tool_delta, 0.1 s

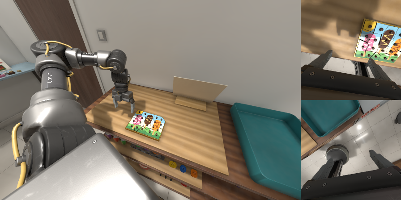R 565 247 -82, 0 100 0, 76 0 -65, 110. L -162 434 448, -5 99 -12, 92 0 -40, 110. Base. Head 41 39. Camera 568, 0 64 77, 100 0 0

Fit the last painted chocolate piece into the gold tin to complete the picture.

done
